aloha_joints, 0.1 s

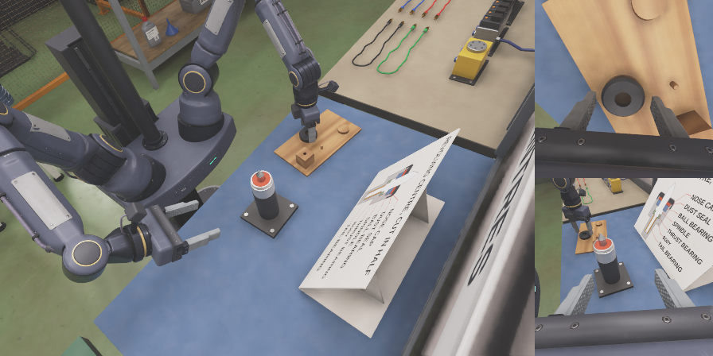R joints 11 15 -8 100 49 72 -116, 467 -183 244, 24 86 -45, 96 -27 0, 80. L joints 32 24 24 114 -42 48 70, 397 304 38, 0 1 -100, 78 -62 -1, 71. Torso joints 505. Base. Camera 850 -328 832, -45 41 -79, 79 60 -14
[0.565, 0.421, 0.418, 1.988, -0.724, 0.838, 1.228, 0.65, 0.196, 0.270, -0.144, 1.749, 0.858, 1.258, -2.022, 0.72, 0.505, 0.000, 0.000, 0.000]

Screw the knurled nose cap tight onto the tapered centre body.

[0.560, 0.449, 0.395, 2.000, -0.756, 0.800, 1.253, 0.65, 0.196, 0.270, -0.144, 1.749, 0.858, 1.259, -2.023, 0.72, 0.505, 0.000, 0.000, 0.000]
